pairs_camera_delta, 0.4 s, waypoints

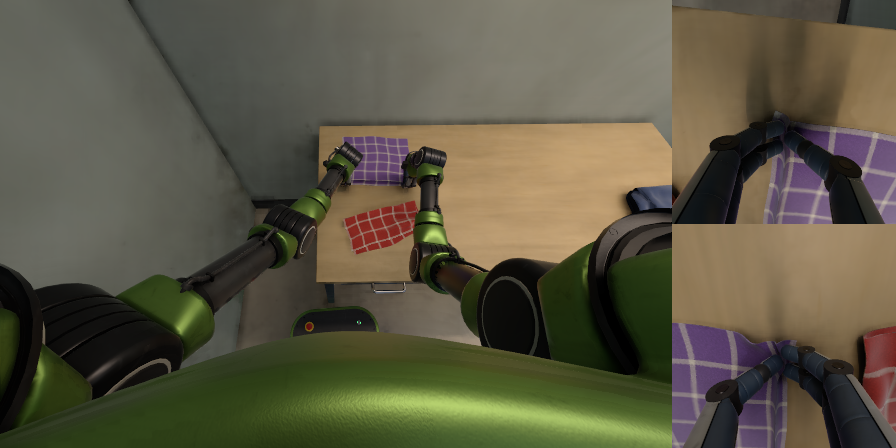R 287 -170 988, -1 42 91, 9 90 -42, 0, tips 0 -10 146, 12 5 147, -12 5 147. L 38 -181 994, 0 42 91, -1 -91 42, 0, tips 0 9 145, 12 -8 146, -12 -7 146. Base. Camera 1661, 0 -42 -91

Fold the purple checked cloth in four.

R: position x=+1 y=-12 z=-33 rotation rx=-0.2 ry=+0.5 rz=-0.3 thumb thumb_x=+0 thumb_y=+14 thumb_z=-6 index index_x=+0 index_y=-9 index_z=-4 middle middle_x=+0 middle_y=-12 middle_z=-5 | L: position x=+0 y=-11 z=-32 rotation rx=-0.6 ry=+0.2 rz=+0.5 grip=+1 thumb thumb_x=+0 thumb_y=-13 thumb_z=-6 index index_x=+0 index_y=+10 index_z=-4 middle middle_x=+0 middle_y=+9 middle_z=-4 | base forward=+0 left=+0 turn_left=+0.0
